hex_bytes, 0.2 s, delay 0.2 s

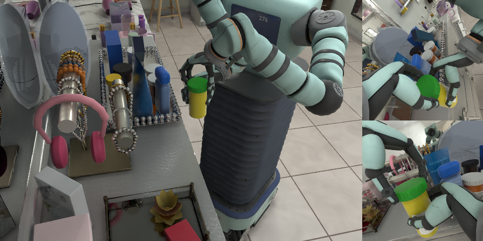R 63 531 742, -16 42 -89, -98 -1 17, 42, tips 14 11 104, 17 65 105, 2 67 105. L 63 475 744, 2 100 0, 81 -1 -58, 51, tips 15 -8 105, 17 -71 106, 3 -72 105. Camera 648, 2 63 77, 100 -3 0

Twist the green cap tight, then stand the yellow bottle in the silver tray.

800801800800800800AAC7ED7F48008008008008008008008038047FF7FD80198B8D37EE7F3800800800800800800800
